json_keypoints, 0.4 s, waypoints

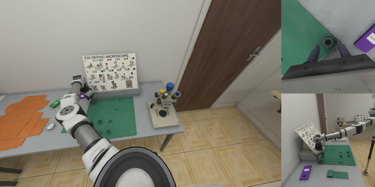R 838 354 43, 0 0 -100, 57 82 0, 56. Base. Camera 250 -11 677, 69 -9 -72, -13 -99 0
{"arm": {"points": [838.5, 354.3, 163.0, 816.5, 322.7, 43.1, 859.9, 385.5, 42.9]}, "base": [0.0, 0.0, 0.000]}

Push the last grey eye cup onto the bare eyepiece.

{"arm": {"points": [838.3, 354.4, 139.0, 816.3, 322.9, 19.0, 859.7, 385.7, 18.9]}, "base": [0.0, -0.1, 0.000]}
